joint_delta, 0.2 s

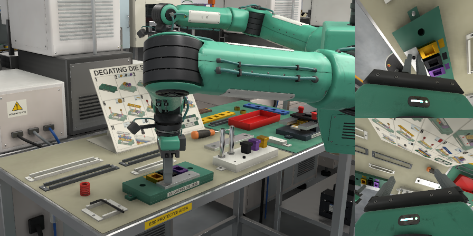R joints 104 42 -95 88 -80 95 -134, 646 -248 244, -1 0 -100, 0 -100 0, 110. L joints 101 36 -118 113 -90 67 -81, 512 148 49, 0 0 -100, 40 -92 0, 13. Torso joints 609. Base. Camera 181 1216 522, 27 -93 -27, -96 -28 1

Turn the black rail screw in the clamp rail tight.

L495501504500494500634500 B500500500
